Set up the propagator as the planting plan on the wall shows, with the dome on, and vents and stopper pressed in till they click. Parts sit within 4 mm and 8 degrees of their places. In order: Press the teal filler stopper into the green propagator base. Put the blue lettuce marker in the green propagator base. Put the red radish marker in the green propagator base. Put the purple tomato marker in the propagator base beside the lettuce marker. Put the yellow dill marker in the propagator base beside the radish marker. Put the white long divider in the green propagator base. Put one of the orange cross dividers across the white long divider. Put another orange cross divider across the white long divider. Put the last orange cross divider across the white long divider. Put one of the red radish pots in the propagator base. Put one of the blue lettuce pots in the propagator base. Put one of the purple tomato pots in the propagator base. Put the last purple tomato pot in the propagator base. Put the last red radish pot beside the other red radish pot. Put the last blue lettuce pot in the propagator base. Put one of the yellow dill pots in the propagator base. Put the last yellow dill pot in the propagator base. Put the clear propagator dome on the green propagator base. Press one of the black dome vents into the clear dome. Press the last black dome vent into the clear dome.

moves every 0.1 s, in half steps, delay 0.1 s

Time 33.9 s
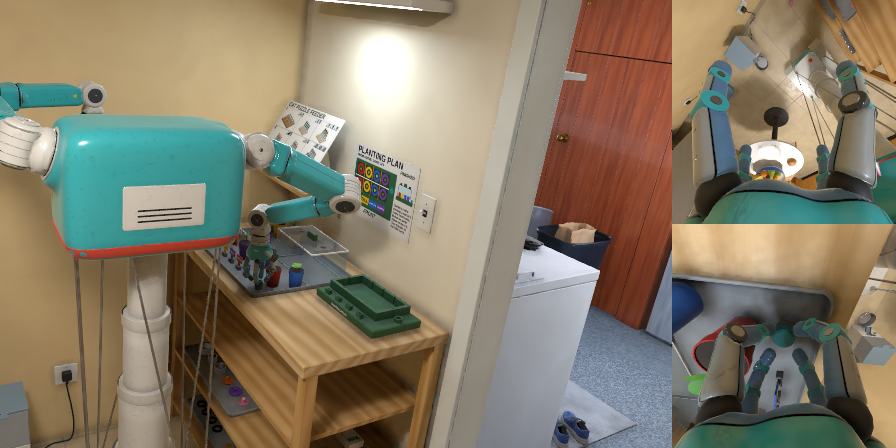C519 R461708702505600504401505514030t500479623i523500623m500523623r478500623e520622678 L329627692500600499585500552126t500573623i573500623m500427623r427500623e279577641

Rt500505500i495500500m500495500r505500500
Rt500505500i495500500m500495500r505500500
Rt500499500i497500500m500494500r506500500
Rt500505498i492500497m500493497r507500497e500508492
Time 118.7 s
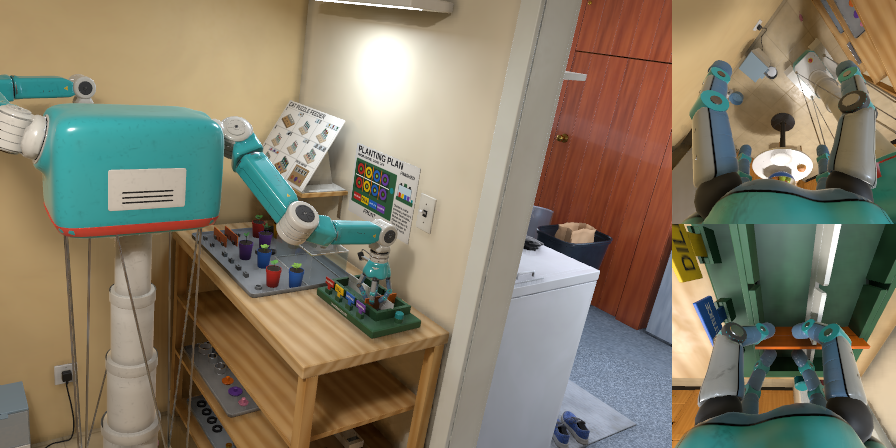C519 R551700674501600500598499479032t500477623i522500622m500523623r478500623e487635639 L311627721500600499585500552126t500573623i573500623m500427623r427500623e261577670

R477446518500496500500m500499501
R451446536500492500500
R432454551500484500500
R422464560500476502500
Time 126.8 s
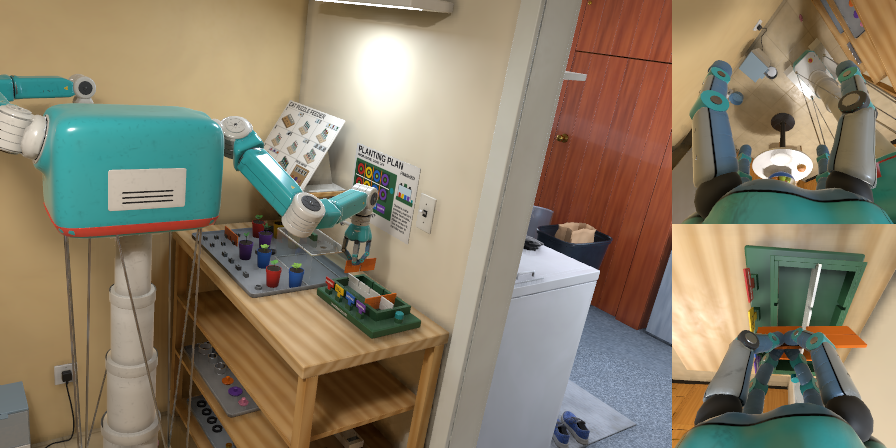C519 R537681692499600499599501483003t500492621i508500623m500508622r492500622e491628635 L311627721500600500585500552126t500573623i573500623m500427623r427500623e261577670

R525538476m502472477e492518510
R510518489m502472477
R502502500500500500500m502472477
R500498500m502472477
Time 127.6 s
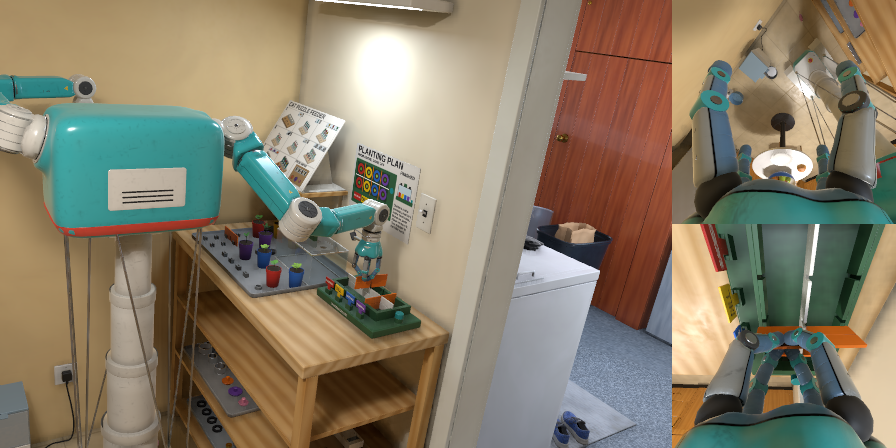C519 R544689686500600500598500480003t500492621i509500623m500508622r492500622e489632637 L311627721500600499585500552126t500573623i573500623m500427623r427500623e261577670

R500506500t501517488m502472477
R500508500t501517488m502472477
R500512500t501517488m502472477
R500510500m502472477r527501478
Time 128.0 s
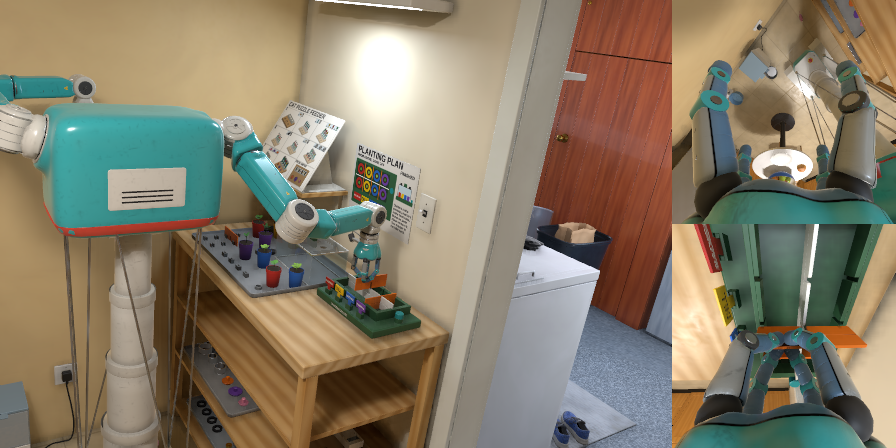C519 R544690686503600503598497481003t500492621i508500623m500508622r492500622e487633636 L311627721500600499585500552126t500573623i573500623m500427623r427500623e261577670

R500510500m502472477r527501478
R500510500m502472477r527501478
R500510500i470501476m502472477r527501478
R500508500i470501476m502472477r527501478
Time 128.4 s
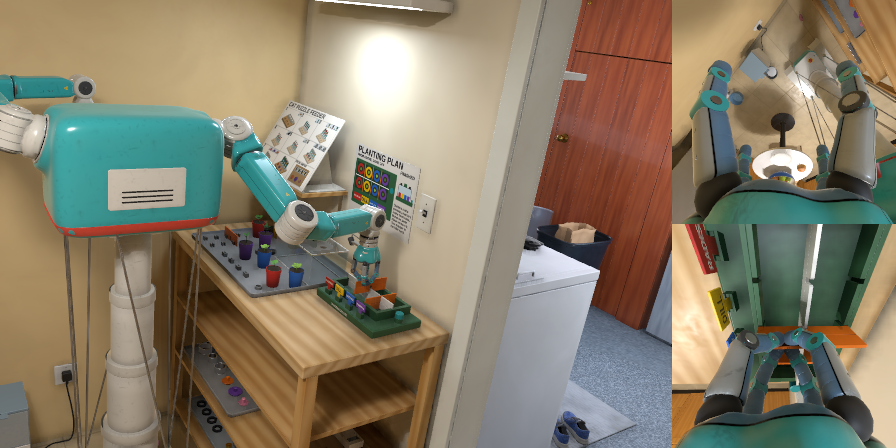C519 R544693686503600502598497481003t500492621i509500623m500508622r493500622e487634637 L311627721500600500585500552126t500573623i573500623m500427623r427500623e261577670

R500506500i470501476m502472477r527501478
R500508500i471501476m502472477r527501478
R500508500i471501476m502472477r527501478
R498510500i471501476m502472477r527501478
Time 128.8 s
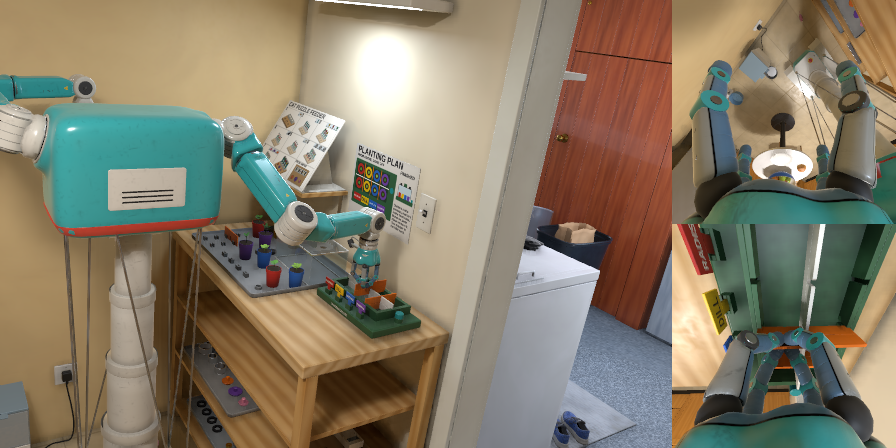C519 R544695686503600503598497481003t500492621i508500623m500508622r492500622e486635637 L311627721500600500585500552126t500573623i573500623m500427623r427500623e261577670

R498510500i471501476m502472477r527501478
R500510500i471501476m502472477r527501478
R500510502t501517489i471501476m503472478r527501478
R500508502t501517489i471501476m503472478r527501478
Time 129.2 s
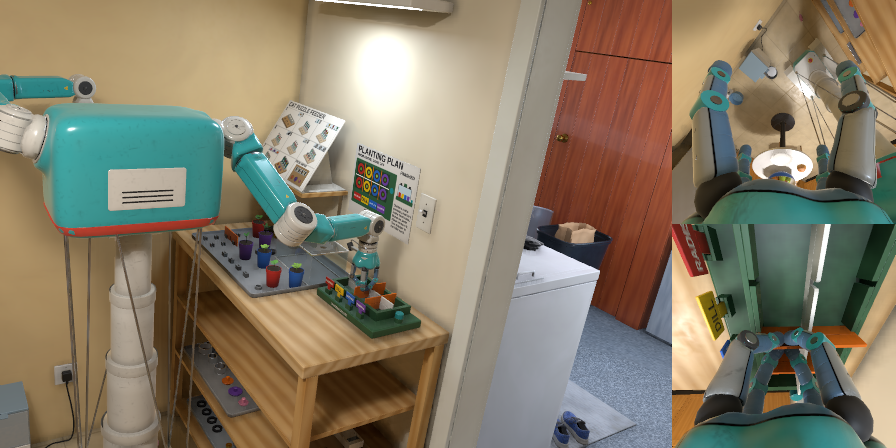C519 R544698686503600502598497481003t500492621i509500623m500508622r492500622e486636638 L311627721500600500585500552126t500573623i573500623m500427623r427500623e261577670

R500508500t501517489i471501476m503472478r527501478
R498510500t501517488i471501476m503472477r527501478
R498510500t501517488i470501476m503472477r527501478
Rt501517488i470501476m503472477r527501478
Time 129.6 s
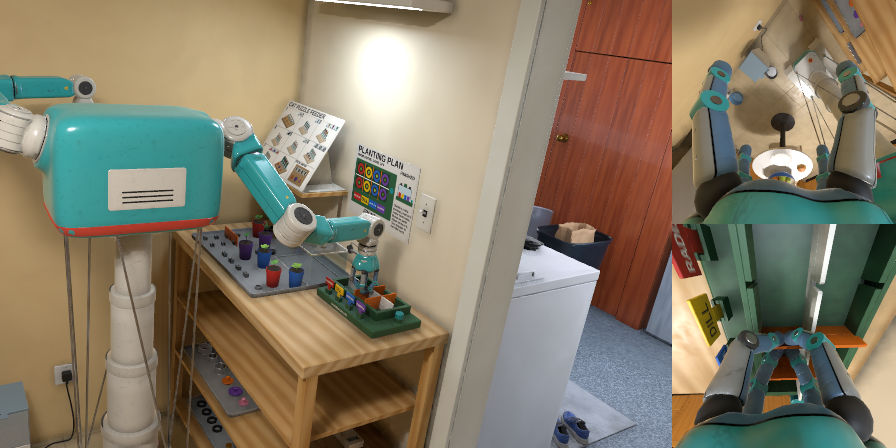C519 R544700686503600502598497481003t500492621i508500623m500508622r492500622e486637639 L311627721500600500585500552126t500573623i573500623m500427623r427500623e261577670

R500498500t501517489i471501476m503472478r527501478
Rt501517489i470501476m503472478r527501478
Rt501517489i470501476m503472478r527501478
Rt501517488i470501476m503472477r527501478
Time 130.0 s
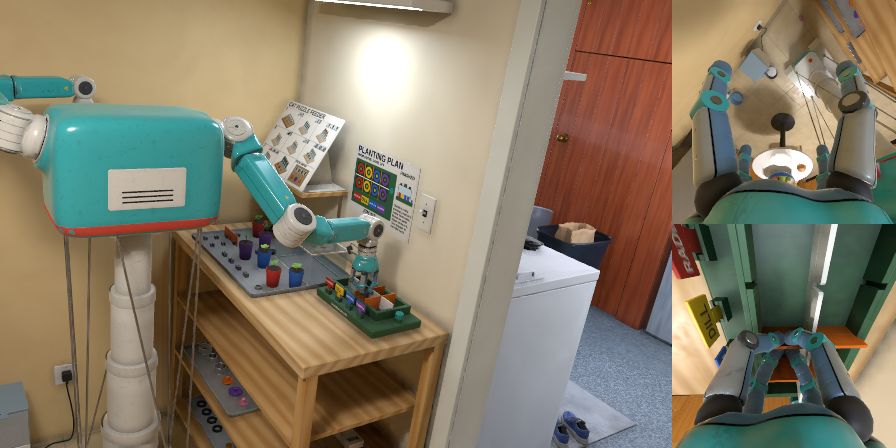C519 R544701686504600503598497481003t500492622i508500623m500508622r492500622e485637639 L311627721500600500585500552126t500573623i573500623m500427623r427500623e261577670

Rt501517488i470501476m503472477r527501478
Rt501517489i470501476m503472478r527501479
Rt501514492i475501482m502476483r522501484
R500500502t500505497i490500494m501490495r509500495
Rt500499500i501500500m500501500r499500500
Rt500498500i502500500m500502500r498500500
Rt500497500i503500500m500503500r497500500
Rt500496500i504500500m500504500r497500500
R500498500t500488500i513500500m500513500r487500500
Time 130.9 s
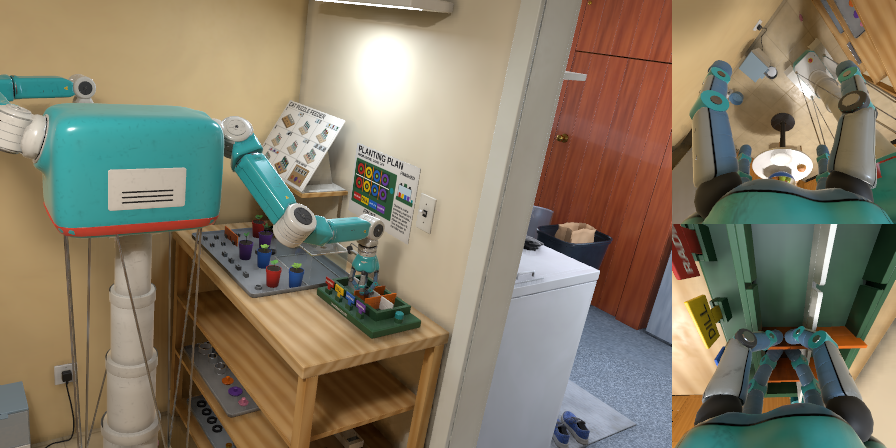C519 R544701686503600502598497480008t500489622i511500623m500510623r490500623e486637639 L311627721500600500585500552126t500573623i573500623m500427623r427500623e261577670

Rt500489501m500514500r486500500
R500492498t500493501i508500500m500510500r489500500
R502474500i505500501r496500501
R499452502
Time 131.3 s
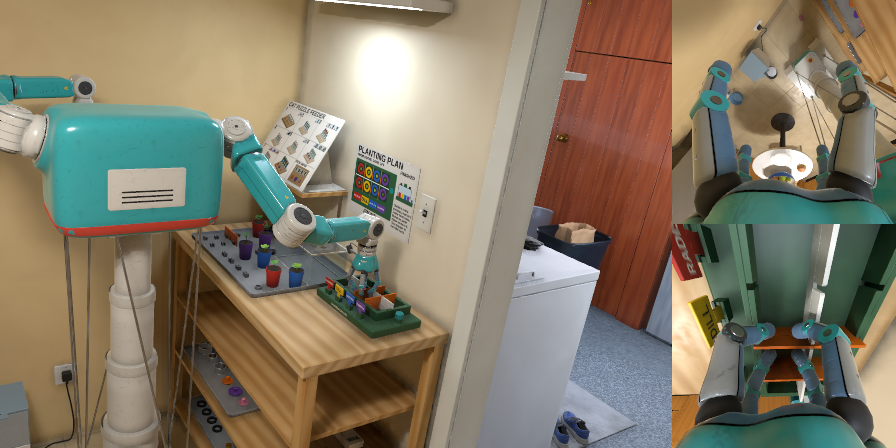C519 R544700686503600503598497481031t500478623i522500623m500523623r477500623e485637639 L311627721500600499585500552126t500573623i573500623m500427623r427500623e261577670

R478440520500496500500i501500500m500500501
R451440538500490500500
R433450557500480500500m500499500
R425460567498470500500
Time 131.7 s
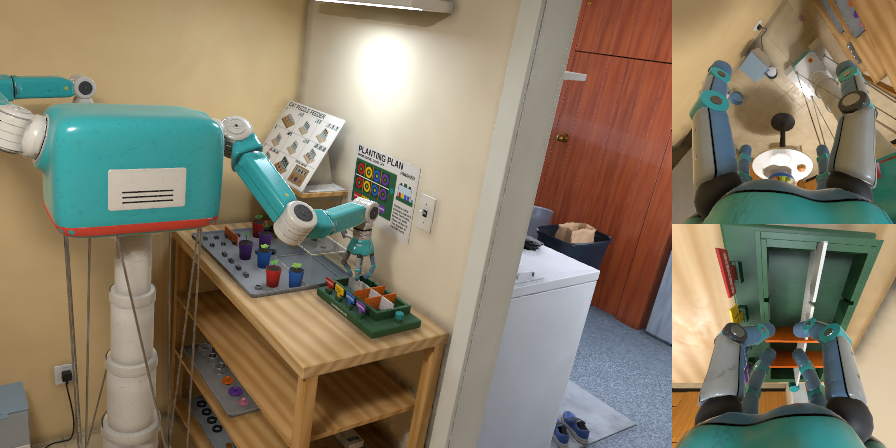C519 R537688692504600503599497486032t500478623i523500623m500523623r477500623e486634636 L311627721500600500585500552126t500573623i573500623m500427623r427500623e261577670

R420466570499466502500
R420472570500468502500
R419476573500468502500
R417480575499466502500
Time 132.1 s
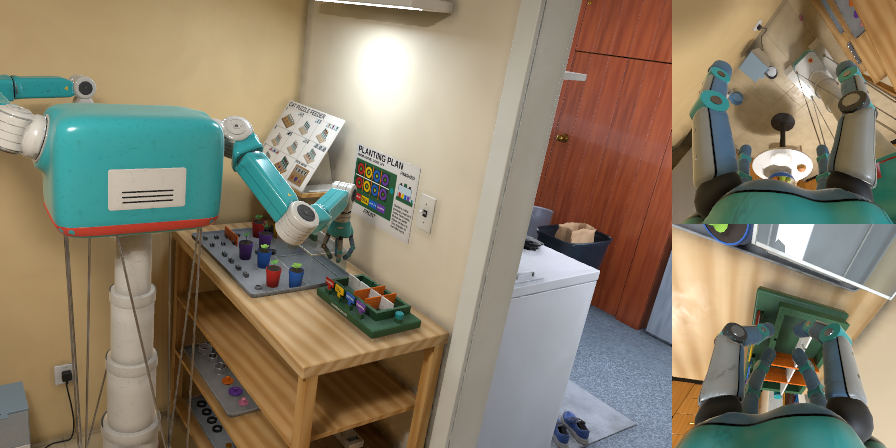C519 R522682705503600503600497507032t500478623i523500623m500523623r477500623e487635638 L311627721500600499585500552126t500573623i573500623m500427623r427500623e261577670

R419484575499466502500
R419488575500468502500
R419490575500468502500e525506562
R419494575500466500500e537490569
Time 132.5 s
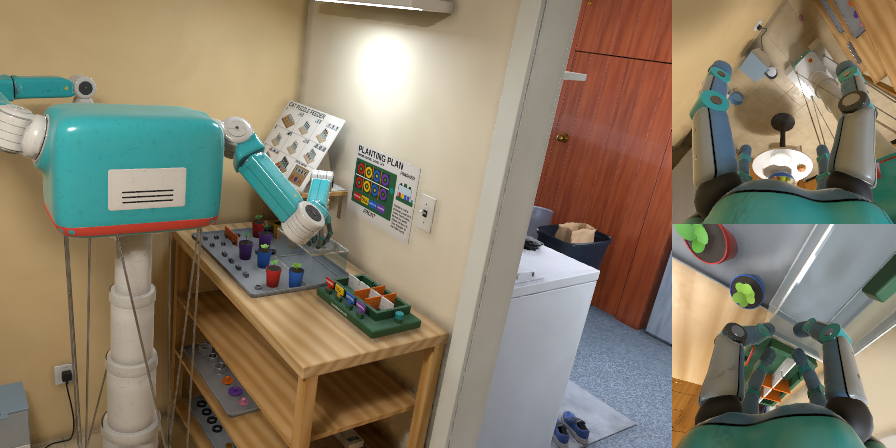C519 R501678723501600503594498535032t500478623i523500623m500523623r477500623e491638649 L311627721500600500585500552126t500573623i573500623m500427623r427500623e261577670

R419498575500466500500e545478578
R419500577499466502500e544474588
R418502577499466502500e532478599
R419506575499468502500e512496602
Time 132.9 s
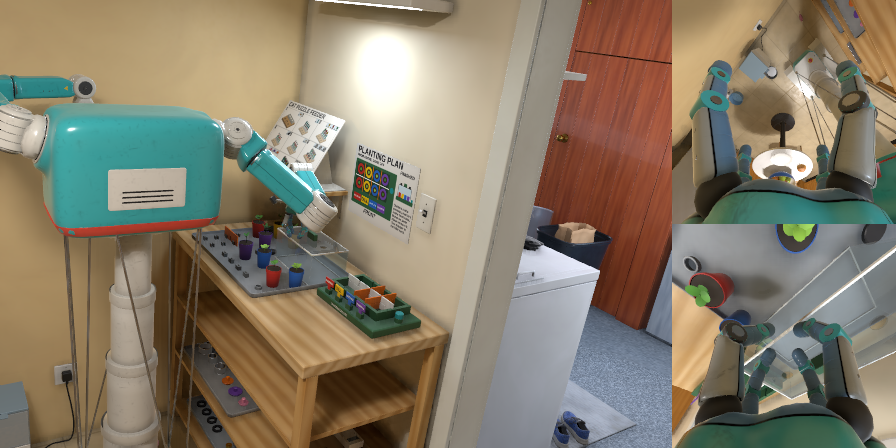C519 R483678740501600502581498558032t500478623i523500623m500523623r477500623e500634666 L311627721500600500585500552126t500573623i573500623m500427623r427500623e261577670

R419508577500468502500
R419508577500466502500
R419510577500466502500
R421512576500466500500
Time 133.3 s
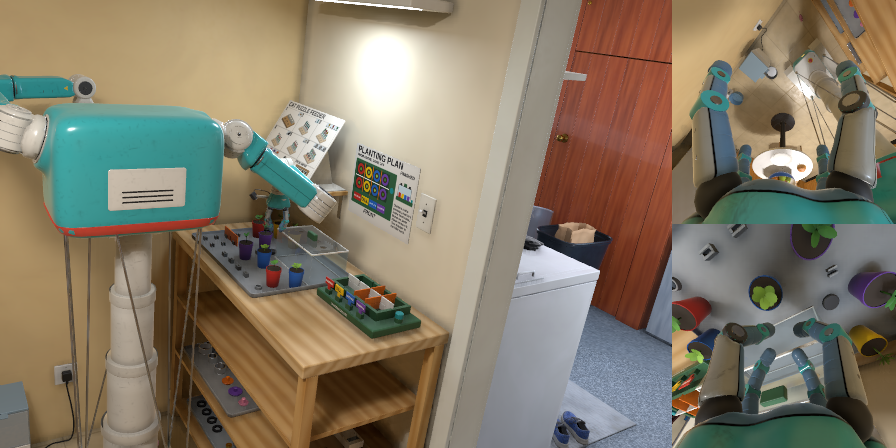C519 R467680755500600501567499574032t500478623i523500623m500523623r477500623e500635689 L311627721500600500585500552126t500573623i573500623m500427623r427500623e261577670

R422512578500466500500
R422512578500466500500
R419512577499466502500
R419514577499468502500
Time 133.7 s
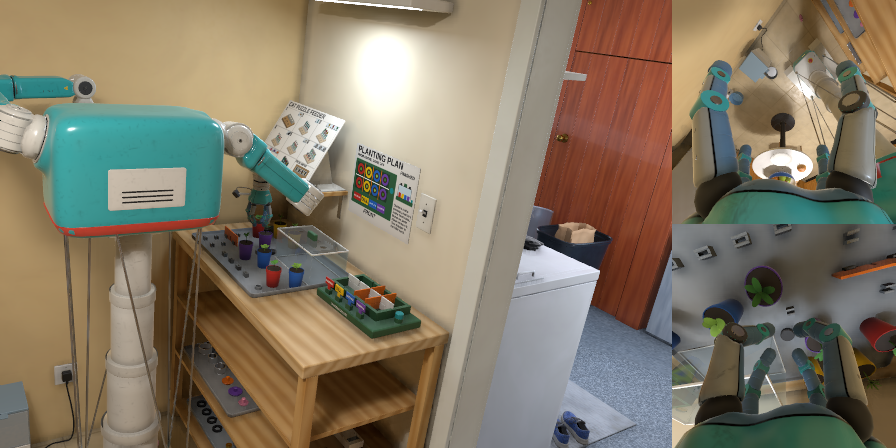C519 R448683774501600500543499590032t500478623i523500623m500523623r477500623e490637711 L311627721500600500585500552126t500573623i573500623m500427623r427500623e261577670

R421516576500470500500
R425518573502474500500
R438524560502482500500
R455526544
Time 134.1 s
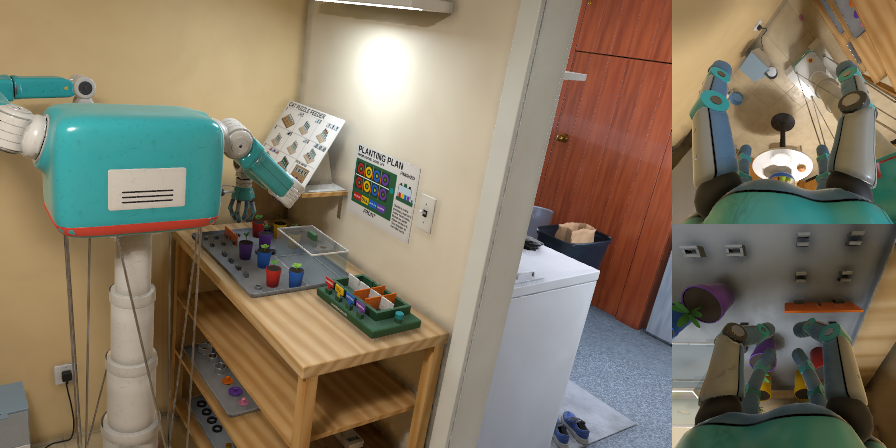C519 R432688791500600500524500597032t500478623i523500623m500523623r477500623e474639729 L311627721500600500585500552126t500573623i573500623m500427623r427500623e261577670

R476518522
hold
hold
R501496498
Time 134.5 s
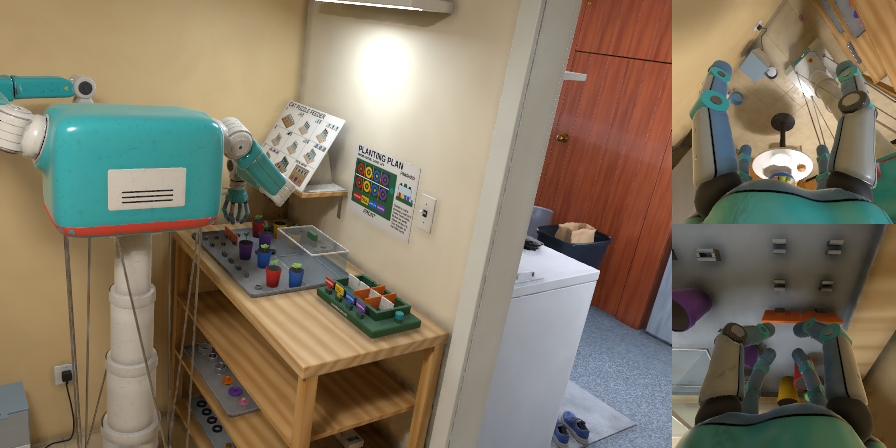C519 R427691795501600500522500597032t500478623i523500623m500523623r477500623e467639734 L311627721500600499585500552126t500573623i573500623m500427623r427500623e261577670

hold
hold
R501516498t500505500i496500500m500495500r506500500
R501536496499502502500
R501546496t500505500i496500500
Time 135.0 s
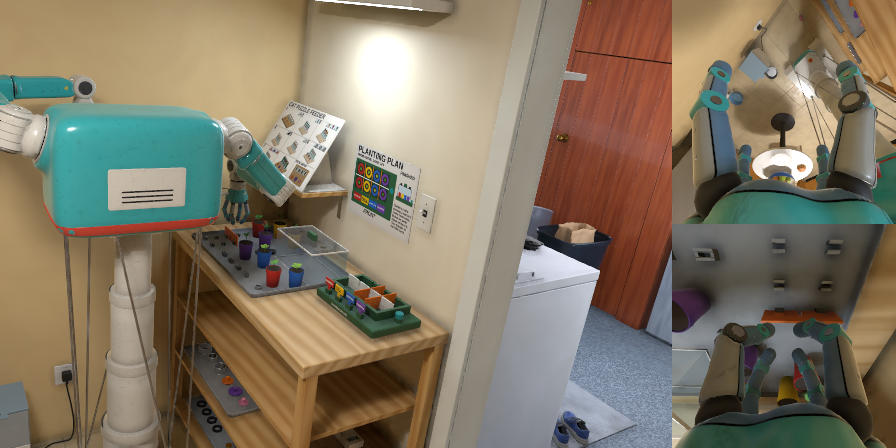C519 R427693795501600500522499597030t500479623i522500623m500522623r478500624e467640734 L311627721500600499585500552126t500573623i573500623m500427623r427500623e261577670

R501548496t500505500i496500500m500495500r506500499
R501544498t500505500i496500500m500495500r506500499
R500534498t500505500i496500500m500495500r505500500
R500516498t500505500i495500500m500495500r505500500
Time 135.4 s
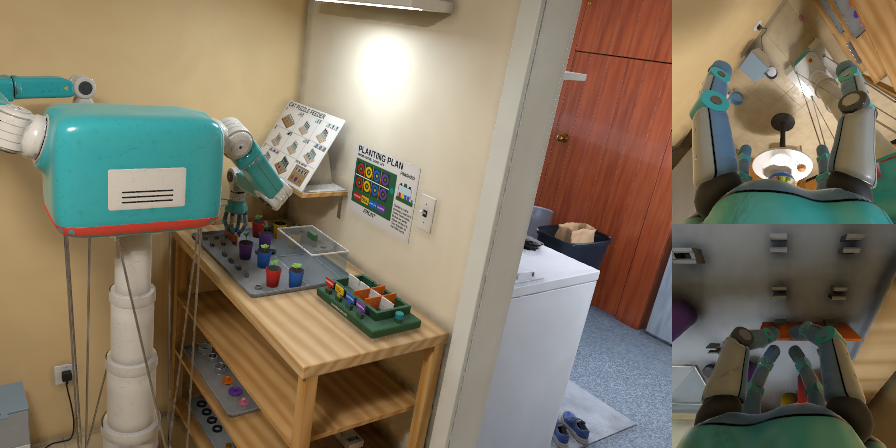C519 R427702795500600500523501597019t500484623i518500623m500517623r484500623e464643732 L311627721500600499585500552126t500573623i573500623m500427623r427500623e261577670

Rt500505500i495500500m500495500r505500500
R501498498t500505500i495500500m500495500r505500500
Rt500500499i495500500m500494500r500500499
R502494500t500499499i495500500m500499499r500500499
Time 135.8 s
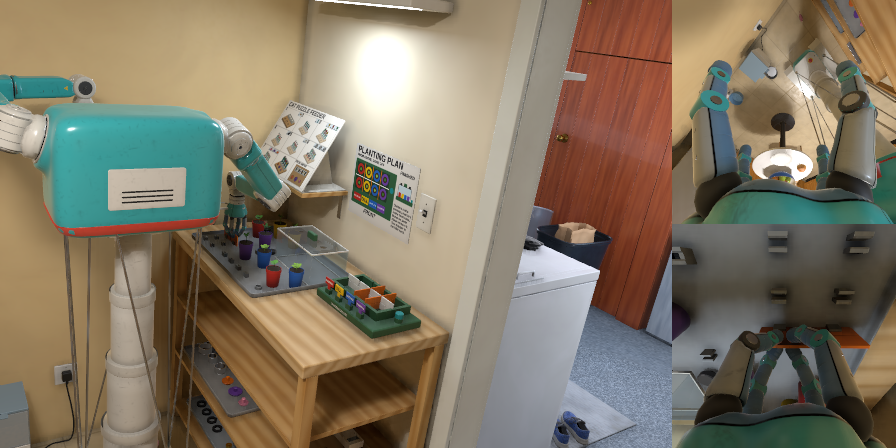C519 R427706794500600500523500597008t500490624i512500623m500511624r489500624e463644732 L311627721500600499585500552126t500573623i573500623m500427623r427500623e261577670

R502474500i497500500
R505450495500502500500t500511495i489500493m500487492r514500493
R526436478500508500500t500519490i479500485m500475484r525500485
R548434458500514500500t500523485i471500476m500469476r531500476
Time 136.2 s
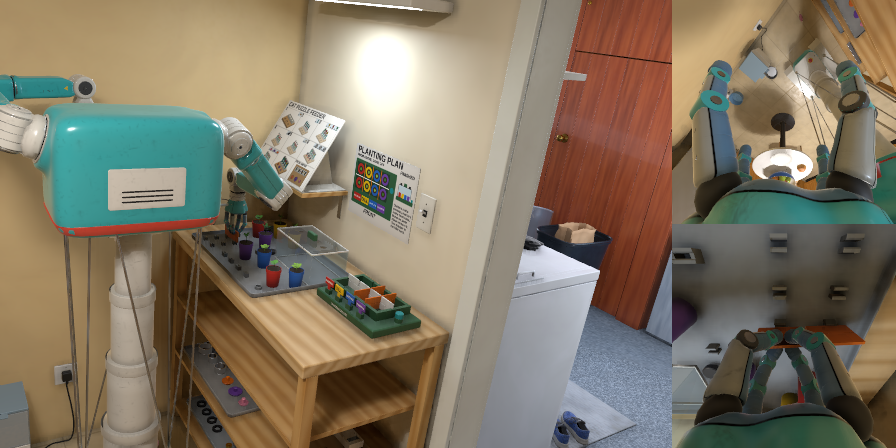C519 R428700794500600500524500597007t500490623i510500623m500510623r490500623e465642732 L311627721500600499585500552126t500573623i573500623m500427623r427500623e261577670

R562438442500522500500i473500478r529500478
R571446434500530500500m500471478
R574452431500534500500t500520486
R574454431500534500500
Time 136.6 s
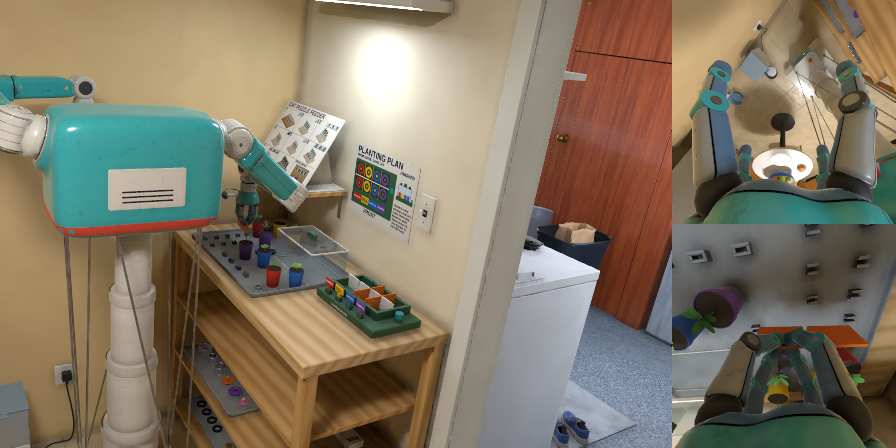C519 R440688783500600500539500592002t500492622i508500622m500508622r492500622e480640722 L311627721500600499585500552126t500573623i573500623m500427623r427500623e261577670

R574456431498534499500e573460435
R572456432498534499500e569454434
R572456430500534500500e565450427
R574458429500534500500e560448422
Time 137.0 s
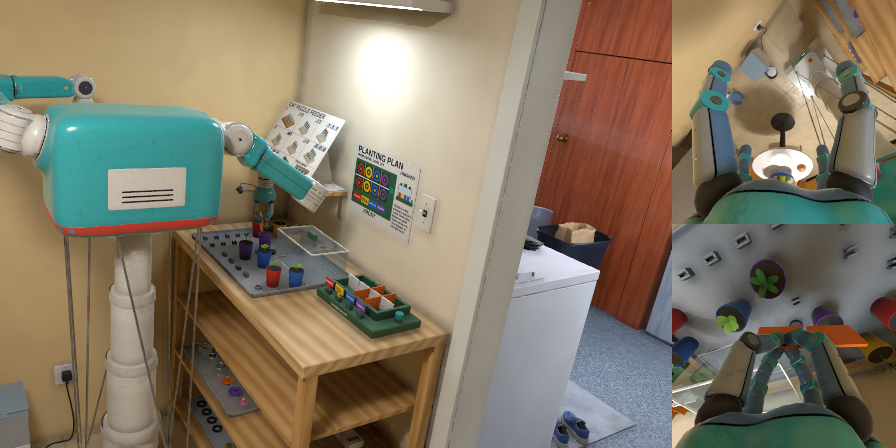C519 R455678768500600500561500579002t500492622i508500622m500508622r492500622e495633707 L311627721500600499585500552126t500573623i573500623m500427623r427500623e261577670

R576460429498532500500
R576464429498532500500
R575470427500534498500
R577476426500534498500
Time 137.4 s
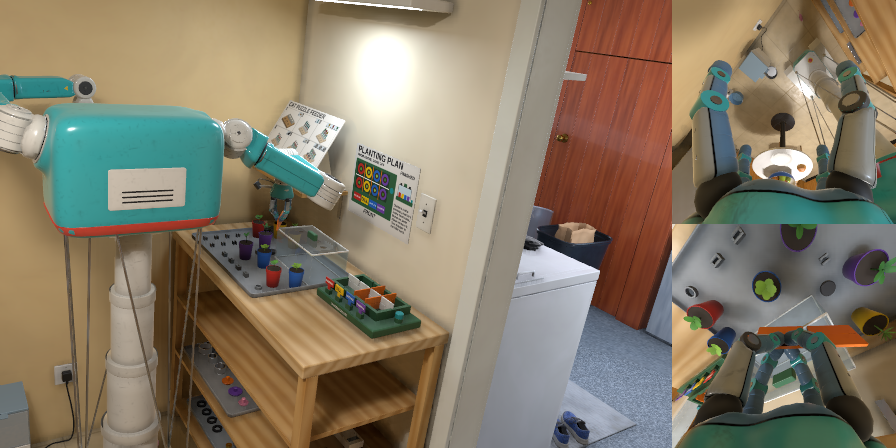C519 R469671754499600500577501564002t500492622i508500622m500508622r492500622e506624688 L311627721500600499585500552126t500573623i573500623m500427623r427500623e261577670

R579482428498534499500
R581490427498534499500
R582498429500532500500
R582502429500532500500e477504413
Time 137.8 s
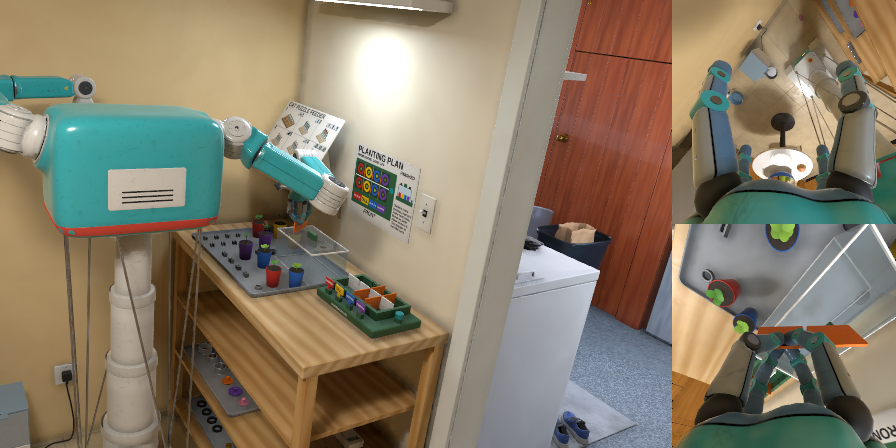C519 R489667737500600499592501540002t500492622i508500622m500508622r492500622e507621667 L311627721500600499585500552126t500573623i573500623m500427623r427500623e261577670

R582510429500532498500e473508422
R582518429500534498500
R580522432500534498500
R579526434500532500500
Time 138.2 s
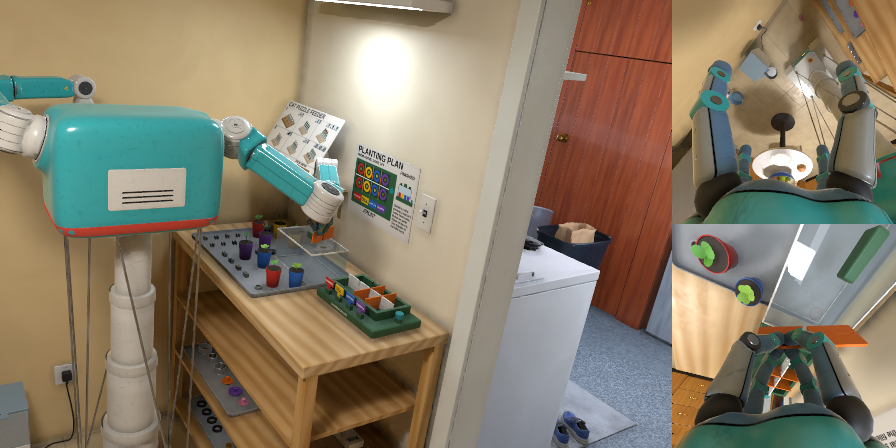C519 R507669722499600500599501516002t500492622i508500622m500508622r492500622e502621649 L311627721500600499585500552126t500573623i573500623m500427623r427500623e261577670

R579532436498532500500e467526467
R577538436498532499500e468534477
R572546440500530498500e474526484
R569550445500524500500i472500478m499471478e480524492
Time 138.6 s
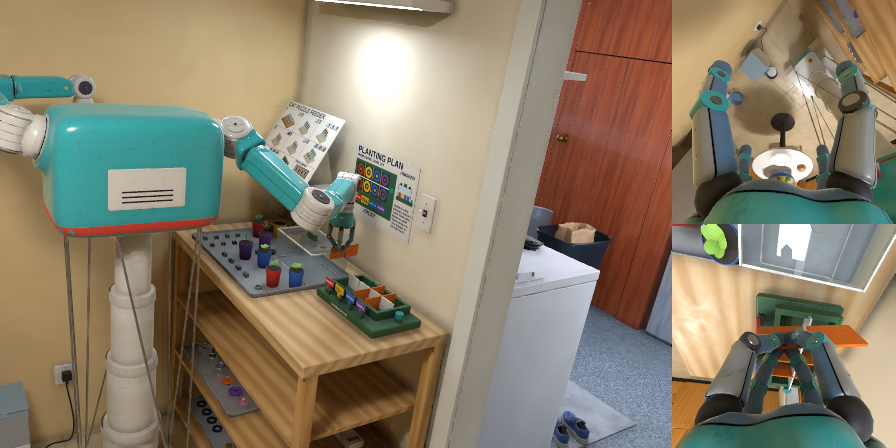C519 R522675709499600499600501494002t500492622i508500622m500508622r492500622e496625641 L311627721500600500585500552126t500573623i573500623m500427623r427500623e261577670

R551550457500514500500
R529548475
R514526489
R503506497
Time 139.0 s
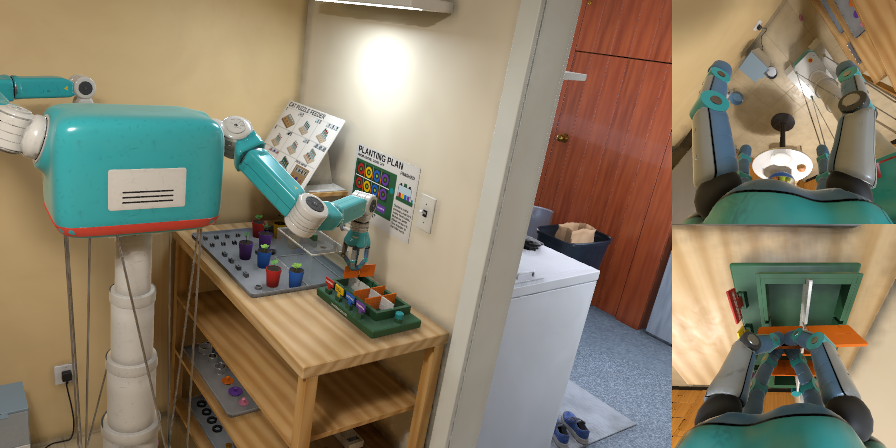C519 R535688698499600499598501479002t500492622i508500622m500508623r492500622e492629640 L311627721500600499585500552126t500573623i573500623m500427623r427500623e261577670

R500498500
hold
R500498500500500498500
R500500498503500493500e486510493
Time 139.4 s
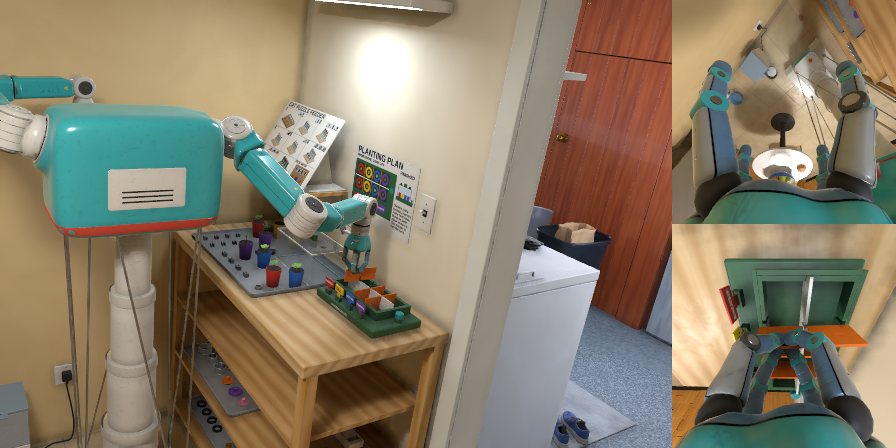C519 R536689698499600499598501479002t500492622i508500622m500508623r492500622e492630640 L311627721500600499585500552126t500573623i573500623m500427623r427500623e261577670

R497502497506500490500e476520487
R497504497504500493500
R500506498i472499477m499471478e487516499
R502508500i472499477m499471478r528499478e491514504
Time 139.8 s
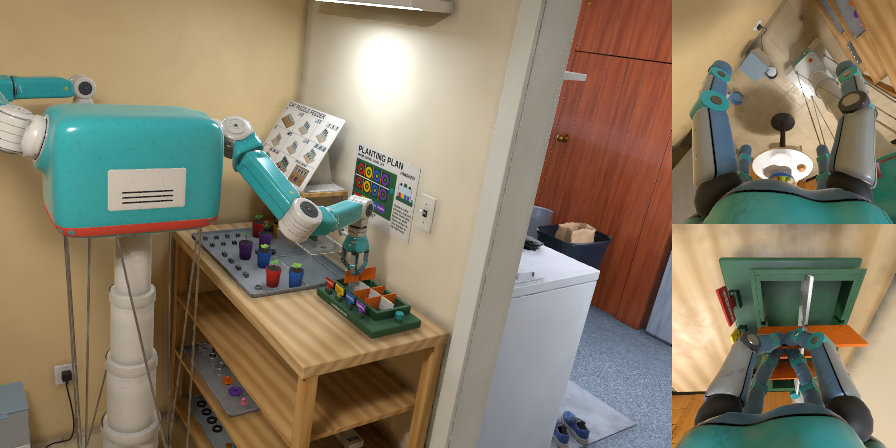C519 R536690698504600502598496479002t500492622i508500622m500508623r492500622e489632638 L311627721500600499585500552126t500573623i573500623m500427623r427500623e261577670

R500510500i472499477m499472478r528499478e493512504
R500510500i472499477m499472478r528499478
R500510500i472499477m499472478r528499478
R500510500i472499477m499472478r528499478
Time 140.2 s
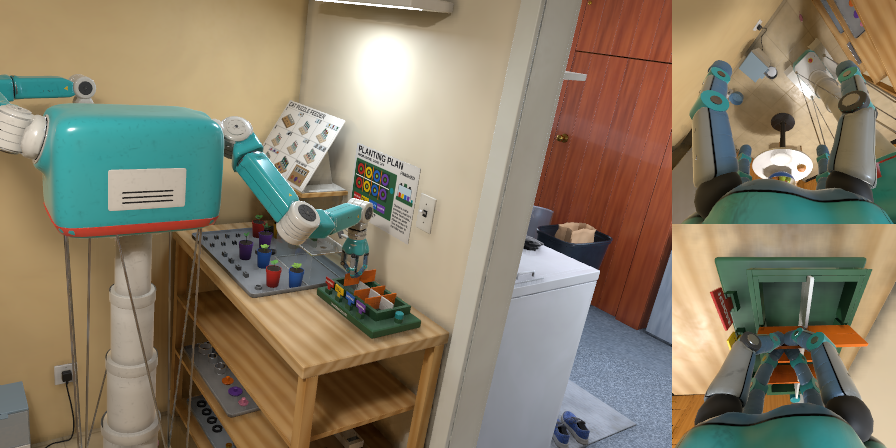C519 R536693698504600502598496479002t500492622i508500622m500508623r492500622e488635639 L311627721500600499585500552126t500573623i573500623m500427623r427500623e261577670

R500508500i472499477m499472478r528499478
R502506500i472499477m499472478r528499478
R502508500i472499477m499472478r528499478
R500508500i472499477m499472478r528499478
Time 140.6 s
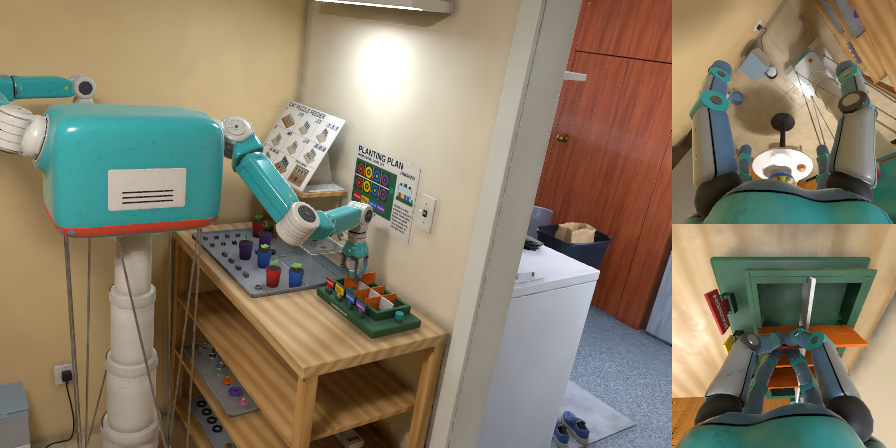C519 R536695698504600502598496479002t500492622i508500622m500508623r492500622e487636640 L311627721500600500585500552126t500573623i573500623m500427623r427500623e261577670

R500510500i472499477m498472478r528499478
R500510500i472499477m498472478r528499478
R500510500i472499477m498472478r528499478
R500508500i472499477m498472478
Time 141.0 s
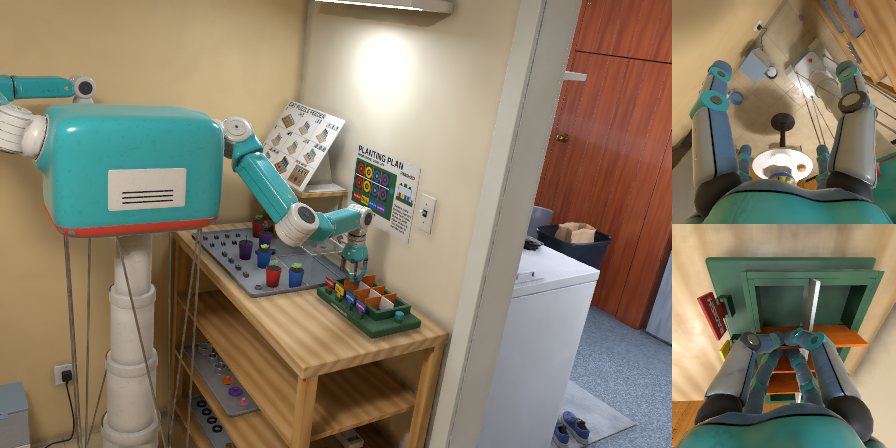C519 R536697698504600502598496479002t500492622i508500622m500508623r492500622e487637640 L311627721500600499585500552126t500573623i573500623m500427623r427500623e261577670

R500508500i472499477m498472478
R500510500i472499477m498472478
R500510500t499520486i472499476m498472478r528499478
R500510500t499520486i472499476m498472478r528499478
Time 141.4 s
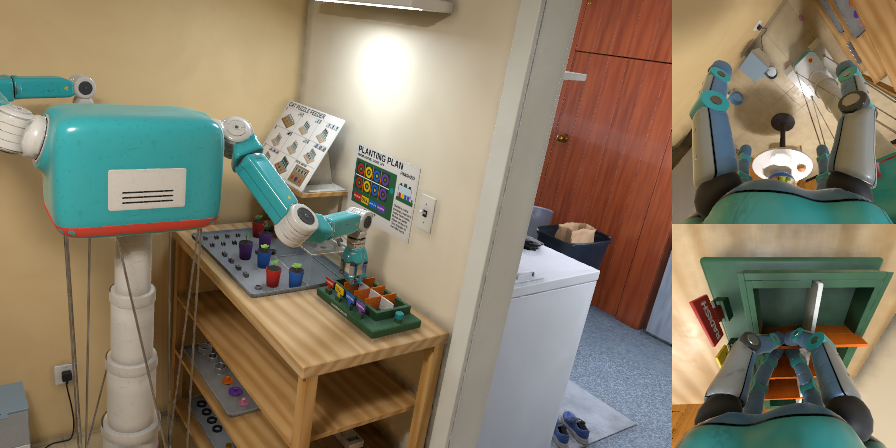C519 R536700698504600502598496479002t500492622i508500622m500508623r492500622e487638641 L311627721500600500585500552126t500573623i573500623m500427623r427500623e261577670

R500506500t499520486i472499476m498472478r528499478
R500498500i472499477m498472478r528499479
Ri472499477m498472478r528499479
Ri472499477m498471478r528499479
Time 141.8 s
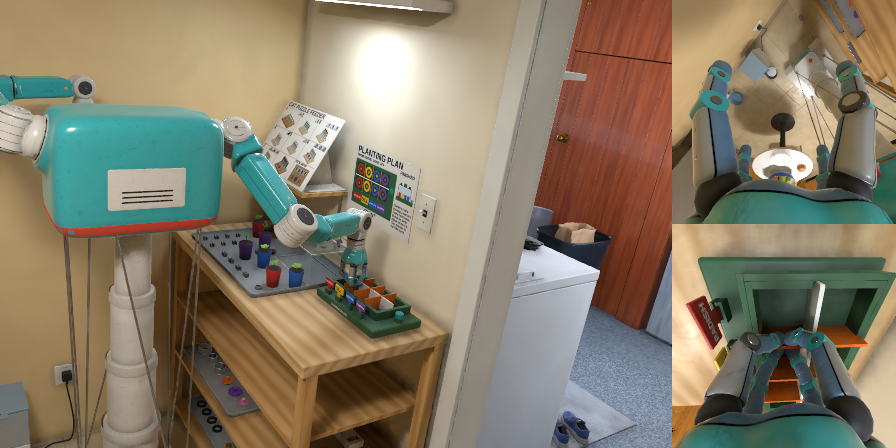C519 R536700698504600502598496479002t500492622i508500622m500508623r492500622e486638641 L311627721500600499585500552126t500573623i573500623m500427623r427500623e261577670

Ri472499477m498472478r528499479
Rt499520486i472499476m498472477r528499478
Rt499520486i472499476m498472477r528499478
Rt499516490i476499482m498476483r524499484
Rt500506497i490500495m499490495r510500495
R500500500t500499500i501500500m500501500r499500500
Rt500498500i502500500m500502500r498500500
Rt500497499i503500499m500503499r497500499
Rt500496499i504500499m500504499r497500499
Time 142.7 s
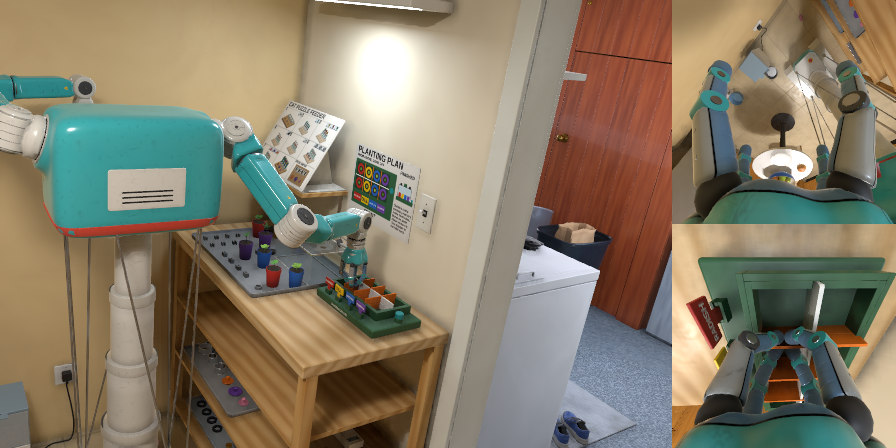C519 R536700698505600502598496479007t500490623i510500623m500510623r490500623e487638641 L311627721500600500585500552126t500573623i573500623m500427623r427500623e261577670

R500498500t500488500i513500500m500513500r488500500
Rt500479500i522500501m500523500r477500500
R502492500t500475500i526500501m500527500r473500500
R502474500t500479501i526500501m500522501r477500501
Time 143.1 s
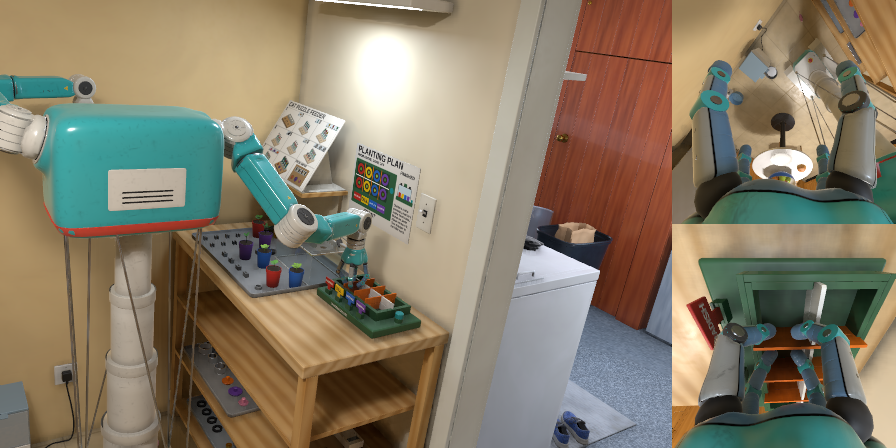C519 R536700698504600502598496479036t500474623i523500622m500524622r476500623e486638641 L311627721500600499585500552126t500573623i573500623m500427623r427500623e261577670

R500454500i524500500m500519500
R479442507500490500500i519500499m500515500r494500500
R450442514500480502500i505500500m500505500r498500500
R425450520500472502500i497500501m500499501
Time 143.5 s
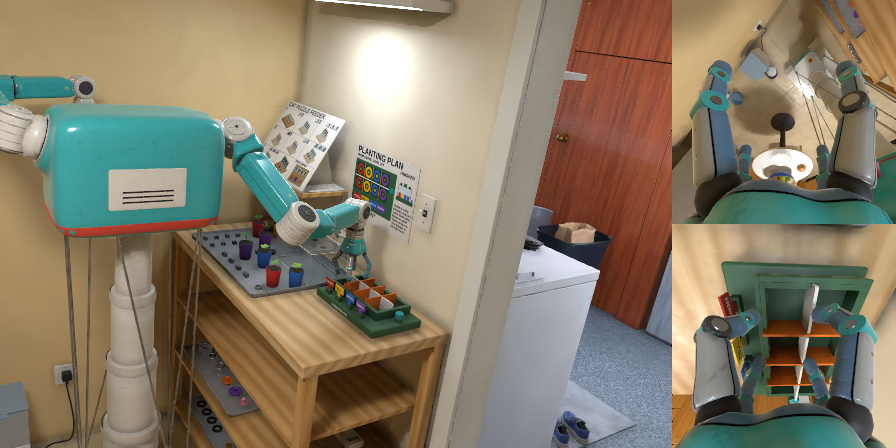C519 R532691699504600502599496484073t500458624i548500622m500545623r458500623e487635639 L312627721500600499585500552126t500573623i573500623m500427623r427500623e261577670

R413458523499466502500i494500501
R410464521499462502500m500497500
R410466521499462504500
R408470518499462504500
